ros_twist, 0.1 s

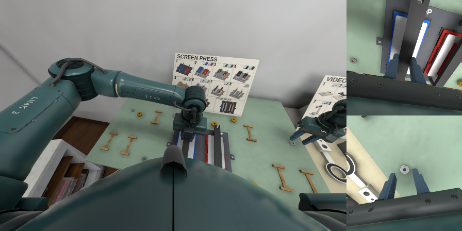R 363 -583 41, 0 -1 -100, 45 89 -1, 37. L 343 -57 98, 0 0 -100, -21 -98 0, 25. Base. Head 0 50. Camera 106 0 523, 64 0 -77, 0 -100 0

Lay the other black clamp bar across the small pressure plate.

right_twist: {linear: {x: 0.001, y: 0.005, z: -0.021}, angular: {x: 0.00, y: 0.00, z: 0.00}}
right_gripper: {position: 0.037}
left_twist: {linear: {x: 0.000, y: -0.001, z: -0.023}, angular: {x: 0.00, y: 0.00, z: 0.00}}
left_gripper: {position: 0.020}
cmd_vel: {linear: {x: 0.000, y: 0.000}, angular: {z: 0.00}}
head: {pan: 0.00, tilt: 0.00}
